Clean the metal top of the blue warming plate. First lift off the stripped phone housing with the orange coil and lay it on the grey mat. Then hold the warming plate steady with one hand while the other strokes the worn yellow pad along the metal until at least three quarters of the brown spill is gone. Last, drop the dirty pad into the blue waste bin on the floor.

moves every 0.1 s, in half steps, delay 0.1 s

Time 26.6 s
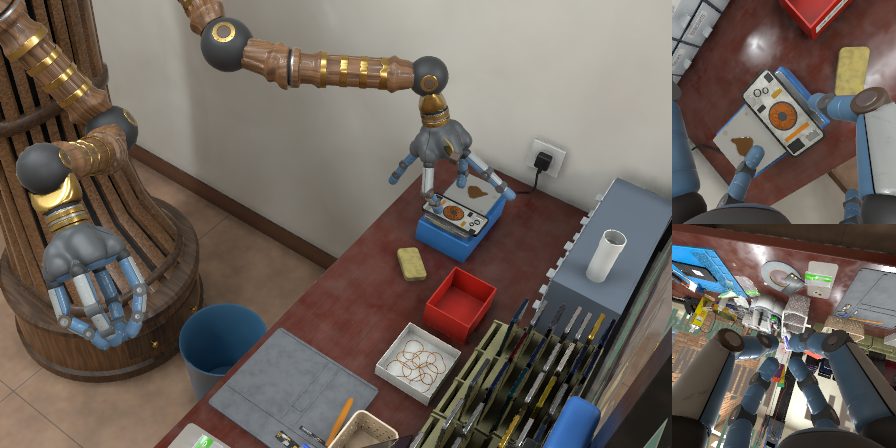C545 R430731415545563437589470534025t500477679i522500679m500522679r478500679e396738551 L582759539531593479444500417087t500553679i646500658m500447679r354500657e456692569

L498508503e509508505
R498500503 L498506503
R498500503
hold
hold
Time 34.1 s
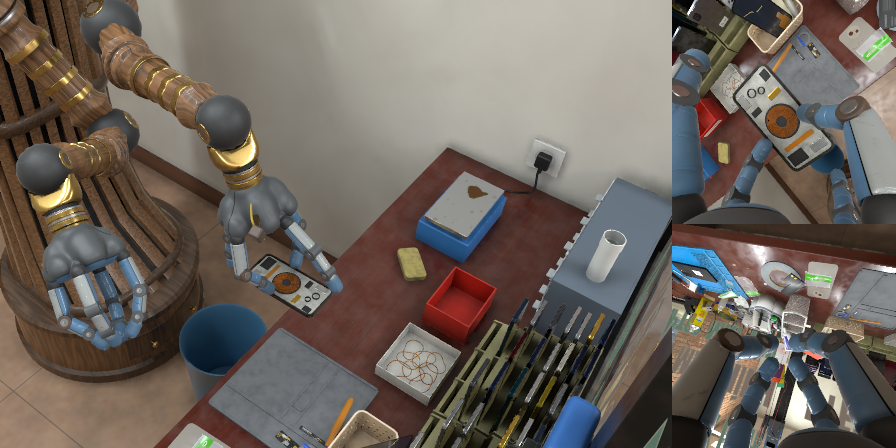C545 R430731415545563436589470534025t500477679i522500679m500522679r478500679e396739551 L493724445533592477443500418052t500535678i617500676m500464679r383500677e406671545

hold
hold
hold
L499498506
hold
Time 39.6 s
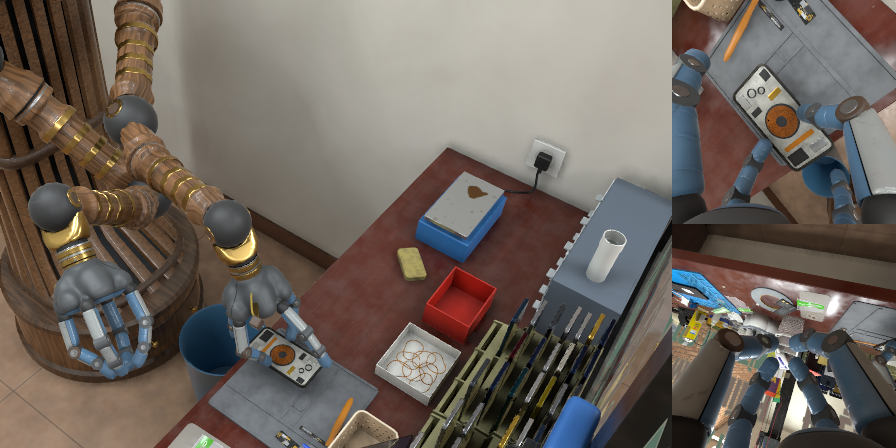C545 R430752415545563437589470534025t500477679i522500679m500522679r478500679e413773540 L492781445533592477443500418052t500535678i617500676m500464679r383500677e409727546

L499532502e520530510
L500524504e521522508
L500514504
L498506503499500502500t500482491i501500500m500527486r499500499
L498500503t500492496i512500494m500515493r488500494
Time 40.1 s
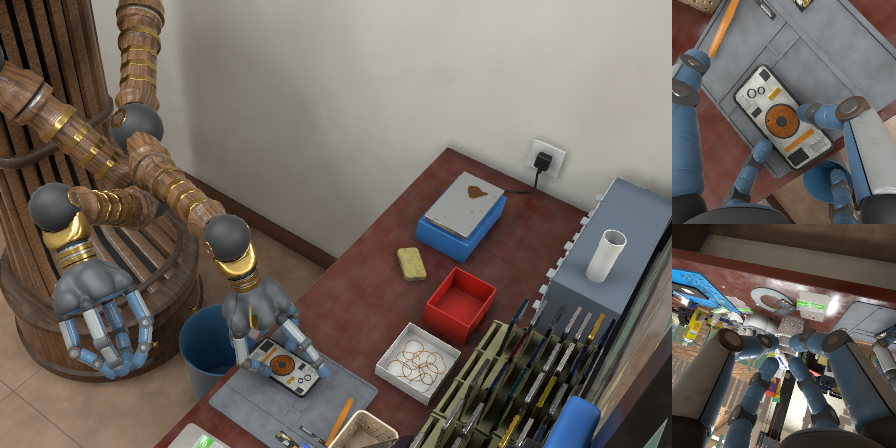C545 R430752415545563437589470534025t500477679i522500679m500522679r478500679e413773540 L492786445534591477443500418052t500535678i618500676m500464679r383500676e410732548

Lt500504499i520500488m500499498r483500490
Lt500509500i522500486m500492500r478500487
Lt500510501i516500489m500489501r482500487
Lt500507501i511500491m500491501r487500490
Lt500502501m500497501
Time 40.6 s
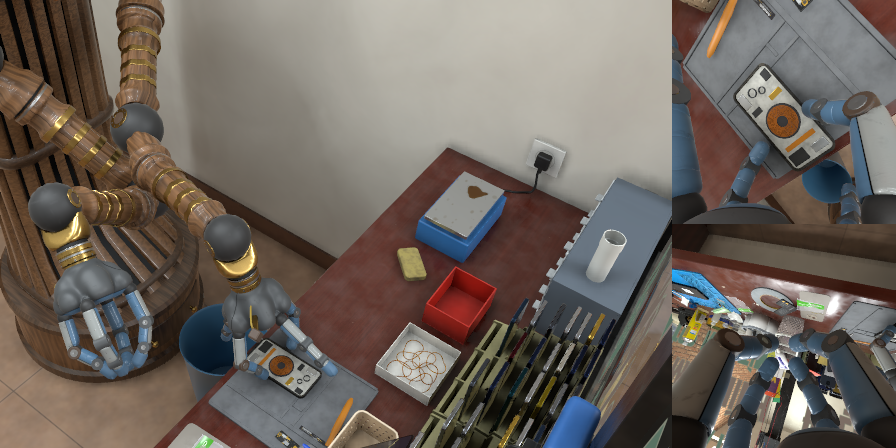C545 R430752415545563436589470534025t500477679i522500679m500522679r478500679e413773540 L492786445533591477443500418071t500545679i643500660m500455679r357500660e410732548

hold
Lt500499500i504500496
hold
hold
L499492502t500502500m500498500
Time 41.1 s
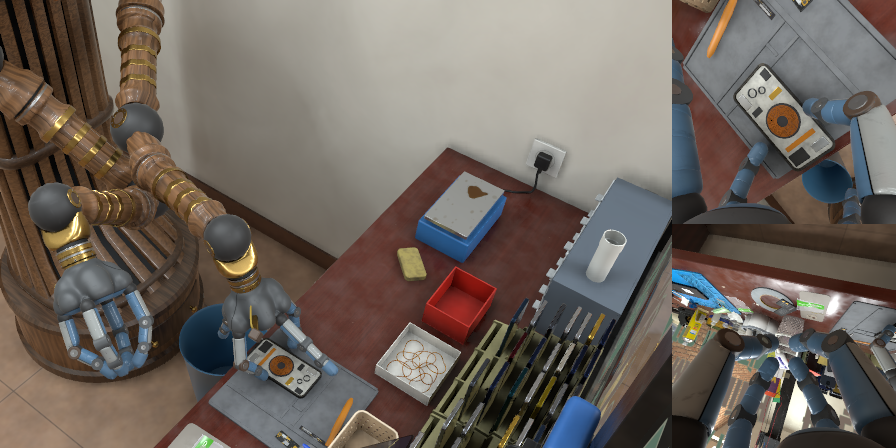C545 R430752415545563436589470534025t500477679i522500679m500522679r478500679e413773540 L492786445533591477443500418070t500545679i643500660m500455679r355500658e410732548

L501484503
L507470504
L513458505
L525444508
L535436512502502501500
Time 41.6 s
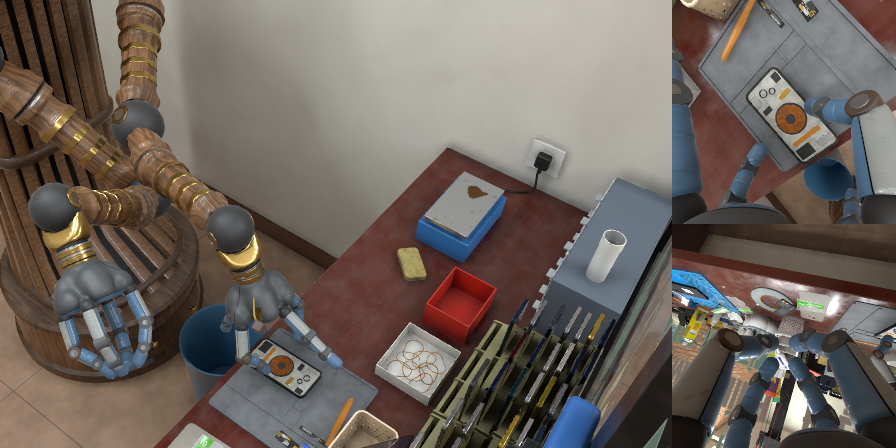C545 R430752415545563436589470534025t500477679i522500679m500522679r478500679e413773540 L495777446534591477443500418074t500547679i643500660m500453679r355500658e412728547

L549436520504508500500
L555448529506516501500
L559464538507522504500
R501498503 L559476545509528505500
R508498510500498500500 L562482551511530504500
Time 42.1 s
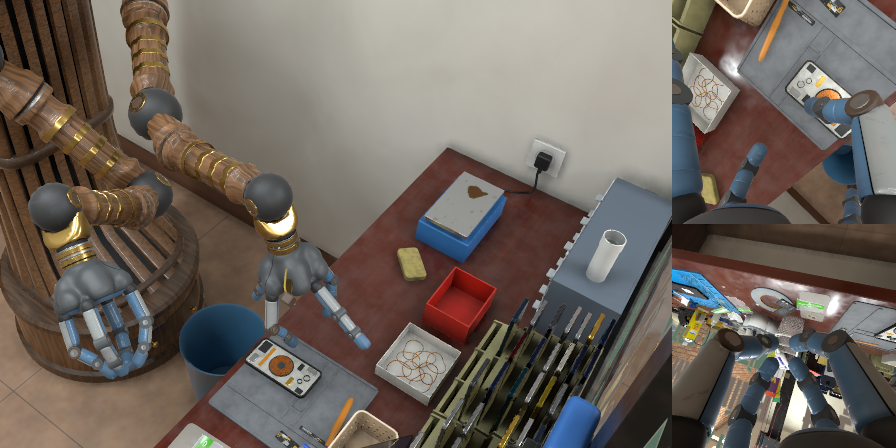C545 R430752415545563437589470534025t500477679i522500679m500522679r478500679e413773540 L510765453528593477430504429074t500547679i643500660m500453679r355500658e424720547

R516496519501496498500 L562488556511530504500
R532496533504494498500 L562492560513532505500
R548496545504490498500e508496526 L561494565513532505500e566476519
R562494556504488498500e511496537 L563496570511530504500
R570494566505486496500e509496540 L560500576511530504500
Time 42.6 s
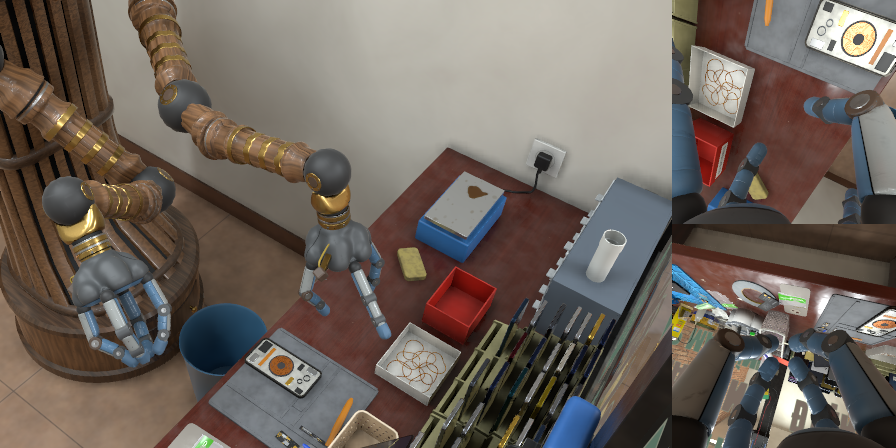C545 R443752427552564443585467540025t500477679i522500679m500522679r478500679e414772546 L529764472516597482410507457074t500547679i643500660m500453679r355500658e438717551

R575496569505484496500e506496541 L560502578513532505500
R575496569505484496500e507494539 L562502579513530505500
R575496569508486495500e506494536 L561502581511528504500
R575496569508486495500e506492536 L556504582509526505500
R574494568505484496500e506490536 L554504584509526505500
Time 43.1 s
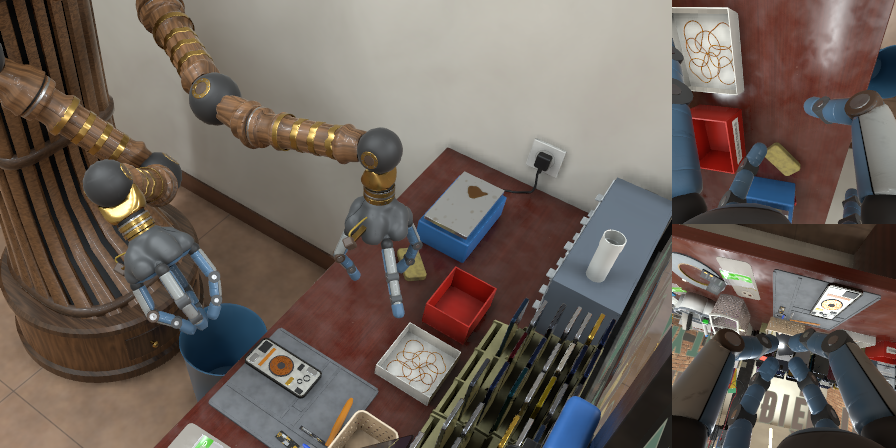C545 R464751446561564454578461550025t500477679i522500679m500522679r478500679e416771558 L545765493508599489401506485074t500547679i643500660m500453679r355500658e453716558

R574494568505484496500e505492534 L556508585510524503500
R574496568508484495500e505490531 L555512580510520503500
R574496568508484495500e505490531 L548520571508518502500
R574496568505484496500e505490531 L542532558506512501500
R572496567505486496500e506490529 L537542548504506500500
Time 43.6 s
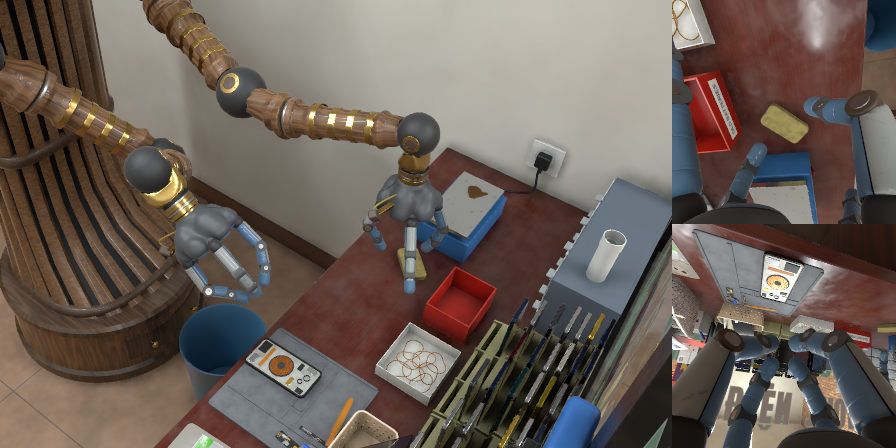C545 R485751464569564467568456558025t500477679i522500679m500522679r478500679e417769568 L559772512504600495400504502074t500547679i643500660m500453679r355500658e465717567

R564496560505488496500e506488525 L530544535502504501500
R553496548505488496500e506490517 L523540523
R536496533e504492509 L512528514
R520498521501494498500e501496505 L505516508
R507498509501496498500 L501504505
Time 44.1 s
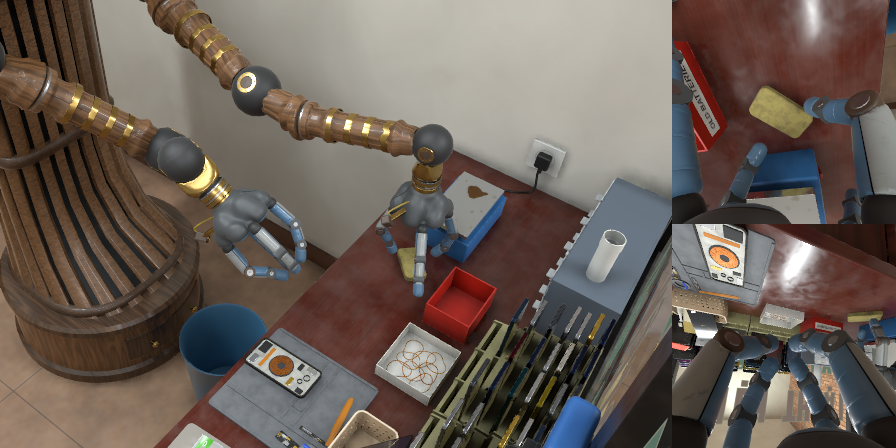C545 R497750474573563474563453562025t500477679i522500679m500522679r478500679e418766573 L564781517503600495400503504074t500547679i643500660m500453679r355500658e471719572

R499498502 L498500503
hold
hold
hold
hold
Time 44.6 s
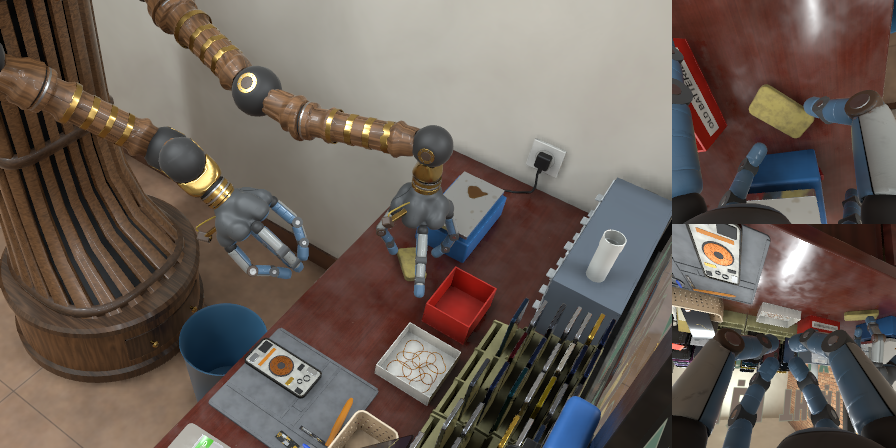C545 R497750475573563474562452562025t500477679i522500679m500522679r478500679e418766573 L565781517503600495400503503074t500547679i643500660m500453679r355500658e471720572

L495496501
R497498498
L495498501
hold
hold
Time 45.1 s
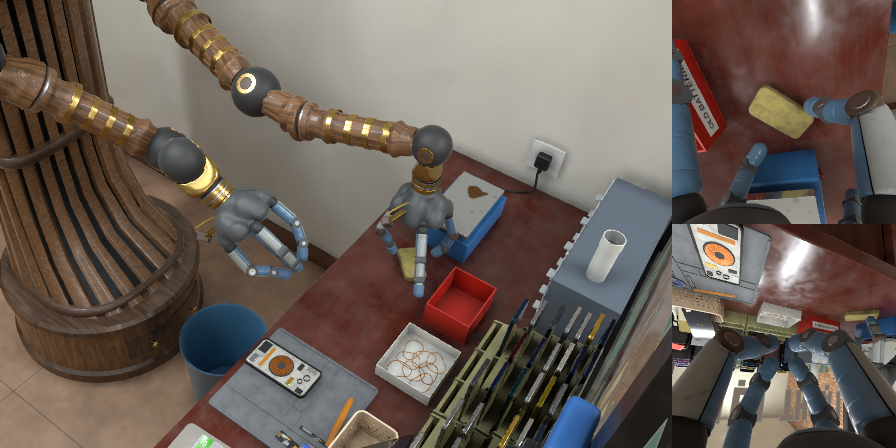C545 R497750474573563474562452562025t500477679i522500679m500522679r478500679e418766573 L564781517503600495400503503074t500547679i643500660m500453679r355500658e471720571

hold
L495504501
L495510501
L495520501501498498500
L493524500
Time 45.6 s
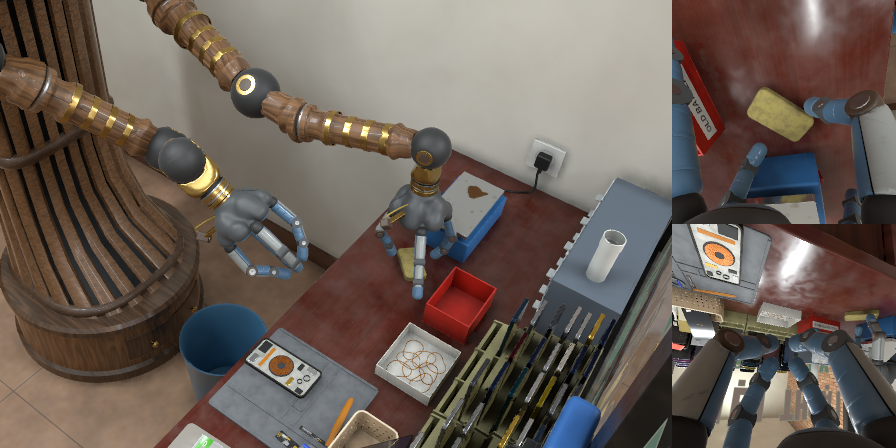C545 R497750474573563474562452562025t500477679i522500679m500522679r478500679e418766573 L564783517504600496400504503074t500547679i643500660m500453679r355500658e470721571

L493520500
L495512501
L496506502
hold
hold
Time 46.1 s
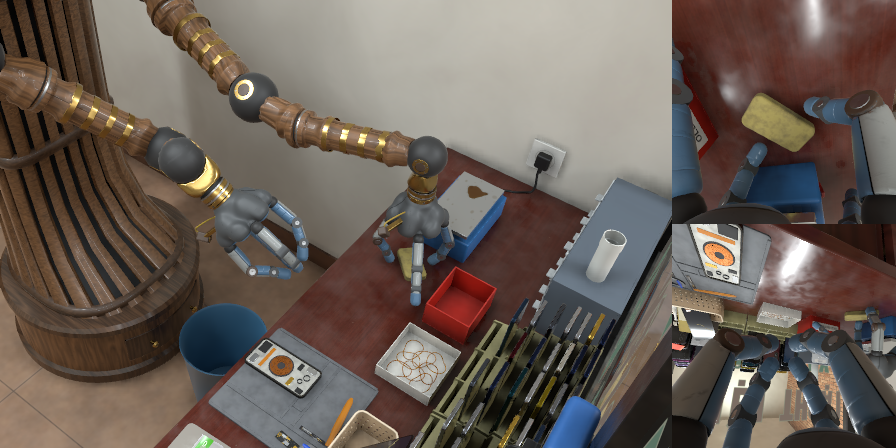C545 R497750474573563474562452562025t500477679i522500679m500522679r478500679e418766573 L563787517504600496400504502074t500547679i643500660m500453679r355500658e469724571

Lt500497500i503500497m500504500
Lt500491500m500509500
Lt500488500m500513500
Lt500487500m500513500
Lt500497499i503500497m500505498
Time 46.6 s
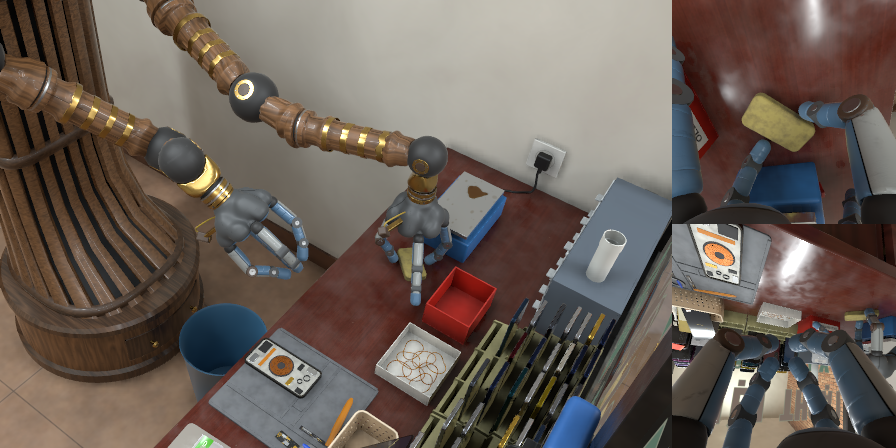C545 R497750474573563474562452562025t500477679i522500679m500522679r478500679e418766573 L563787517504600496400504502051t500535679i642500661m500465680r355500658e469724571

Lt500492496i501500499m500513494r504500504
Lt500486493i498500502m500521490r508500506
Lt500482492i494500504m500524489
Li493500505r508500506
L496490502i492500506m499523489r508500506
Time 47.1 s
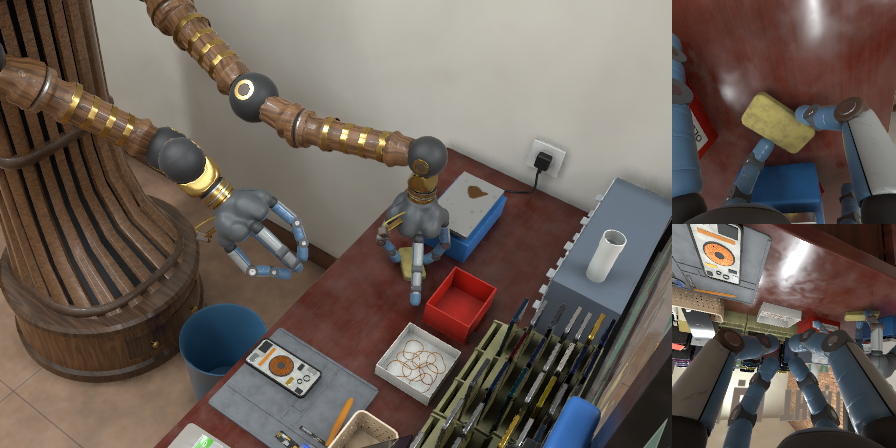C545 R497750474573563474562452562025t500477679i522500679m500522679r478500679e418766573 L563787517504600496400504502045t500532678i635500666m501468678r363500664e469724571

L496482502i492500505r508500505
L496472500i492500505r508500505
L497464501500498500500r508500505
L496460502i493500504r508500505
L496462502r509500505
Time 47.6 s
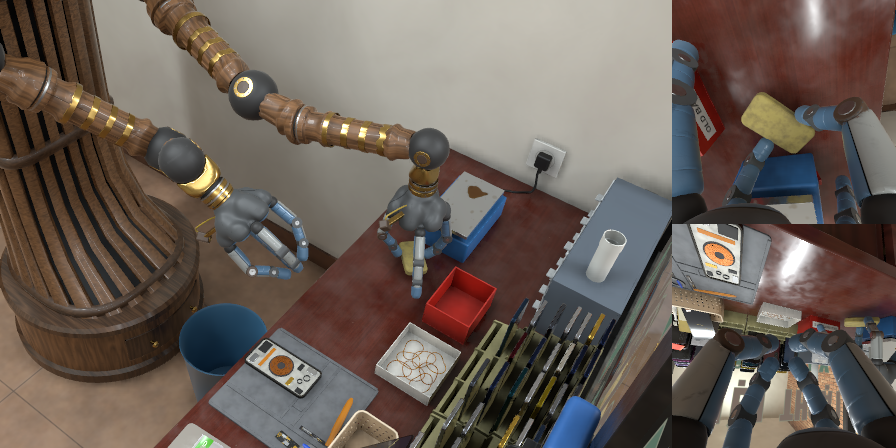C545 R497750474573563474562452562025t500477679i522500679m500522679r478500679e418766573 L563780517504600496400504502045t500532678i626500673m501468678r375500673e469721570

L497476501
Li496500502r505500502
R498500499 Lr504500502
hold
R499498502 L496494502
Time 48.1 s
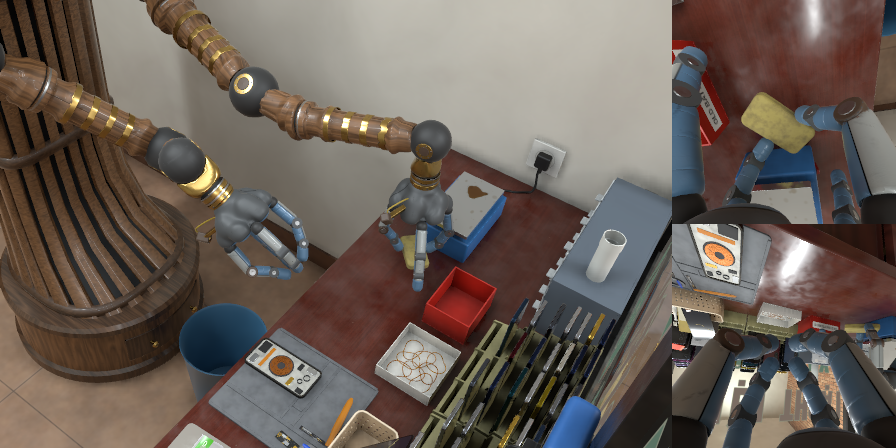C545 R497750474573563474562452562025t500477679i522500679m500522679r478500679e418766573 L563777517504600496400504502045t500532678i619500676m501468678r384500677e470719570

R505498508500496500500 L495486504500498500500i498500501m498523489
R514498515501492498500 L496472507498494499500
R532498528503486499500 L500452512497490498500
R548498541503478499500e513484498 L503438518497484498500
R561498553504472498500e515478498 L511434528497476498500
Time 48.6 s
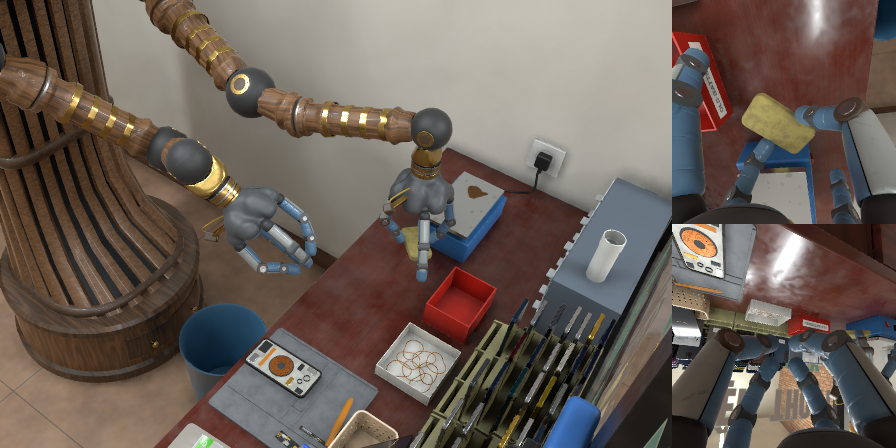C545 R504750480576563483555451568025t500477679i522500679m500522679r478500679e419764572 L564768519505600494400505494045t500532678i618500677m500468678r384500677e468718568

R572498562505468496500e517476494 L520442533495472497500
R576498564504466498500e521474489 L526458539492468498500
R576498564504466498500e523472486 L530472544492464498500
R576498564505466496500e524468484 L535478547493464496500
R576498564507466497500e524466479 L535480547493464496500
